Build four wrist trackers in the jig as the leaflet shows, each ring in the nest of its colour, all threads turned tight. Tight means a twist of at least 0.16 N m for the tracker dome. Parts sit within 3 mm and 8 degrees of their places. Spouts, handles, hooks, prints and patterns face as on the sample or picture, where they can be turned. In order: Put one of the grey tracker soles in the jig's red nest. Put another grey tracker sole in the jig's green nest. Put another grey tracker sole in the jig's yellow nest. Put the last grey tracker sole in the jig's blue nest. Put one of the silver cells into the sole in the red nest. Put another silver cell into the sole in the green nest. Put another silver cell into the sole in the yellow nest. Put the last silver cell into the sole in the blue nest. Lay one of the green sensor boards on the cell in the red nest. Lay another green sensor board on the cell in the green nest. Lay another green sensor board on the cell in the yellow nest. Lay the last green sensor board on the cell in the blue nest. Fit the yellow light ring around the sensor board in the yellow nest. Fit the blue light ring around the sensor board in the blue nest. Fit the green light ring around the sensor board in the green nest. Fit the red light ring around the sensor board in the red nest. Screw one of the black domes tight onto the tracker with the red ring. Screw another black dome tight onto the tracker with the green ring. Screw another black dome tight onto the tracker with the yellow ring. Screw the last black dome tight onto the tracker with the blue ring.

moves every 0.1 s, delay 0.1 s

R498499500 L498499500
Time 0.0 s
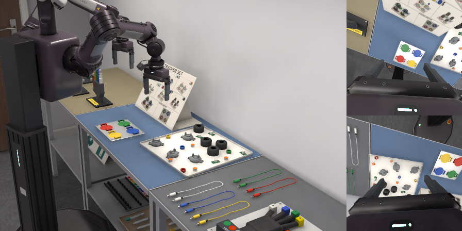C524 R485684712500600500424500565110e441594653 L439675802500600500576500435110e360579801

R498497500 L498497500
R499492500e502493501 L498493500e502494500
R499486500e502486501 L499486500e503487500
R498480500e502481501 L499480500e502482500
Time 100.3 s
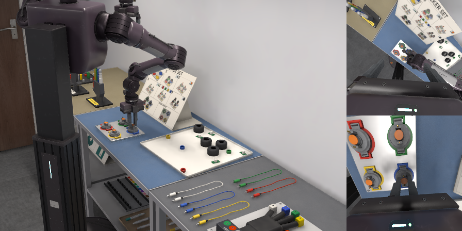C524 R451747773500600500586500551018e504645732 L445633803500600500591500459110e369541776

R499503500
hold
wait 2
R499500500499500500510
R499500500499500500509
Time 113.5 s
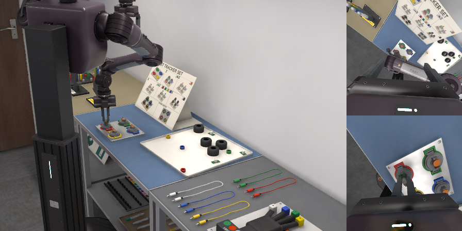C524 R415743784500600500599500516012e478648755 L445633803500600500591500459110e369541776

hold
hold
R499500499500500500510
hold
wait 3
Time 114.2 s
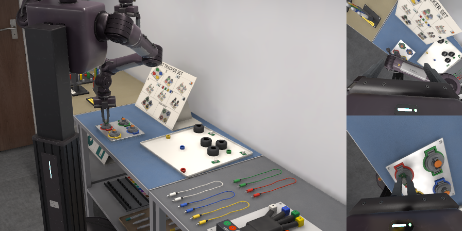C524 R415744784500600500599500516015e478648755 L445633803500600500591500459110e369541776

hold
hold
hold
R500492499
R502485498500502500500
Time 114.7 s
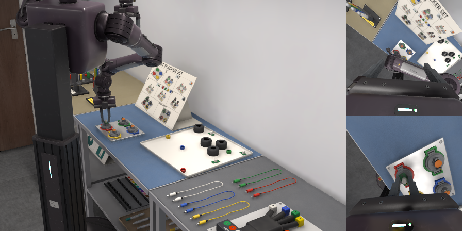C524 R415744784500600500599500516022e478648755 L445633803500600500591500459110e369541776

R512483495500511500500
R523486490500522500500
R530491486500528500500
R533496484500530500500e529492483
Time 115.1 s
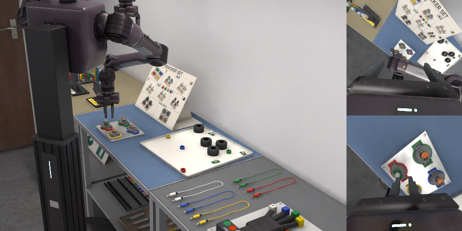C524 R422737781500600500600500493022e484647752 L445633803500600500591500459110e369541776

R533498484500531500500e529489483
R533499485500531500500e527495477
R533500484499531500500
R533500484499531500500
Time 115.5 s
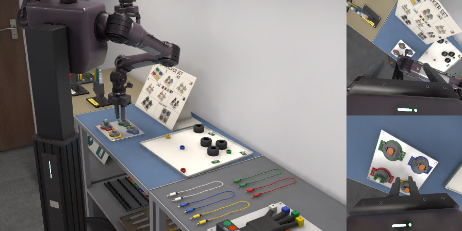C524 R439737774500600500583500444022e500644739 L445633803500600500591500459110e369541776

R533499485500531499500
R532499485500531499500
R532500486500531500500
R532500487500531500500
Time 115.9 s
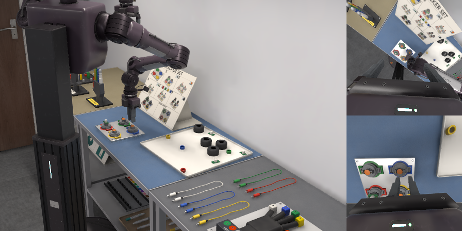C524 R454737767500600500547500412022e509642725 L445633802500600500591500459110e369541776

R533499488500531500500
R533499490500531500500
R533500491500531500500
R533500491500531500500
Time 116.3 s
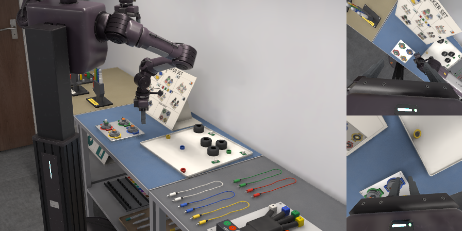C524 R467737763500600500507500400022e514639715 L445633802500600500591500459110e369541776

R534499493500531499500
R533499494500531499500
R533499495500530500500
R534499496500531500500
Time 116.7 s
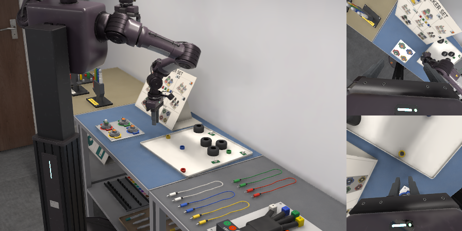C524 R482737761500600500461500408022e517635705 L445633802500600500591500459110e369541776

R534499498500531500500
R534500499500531500500
R534500500500531500500
R534499500500531500500
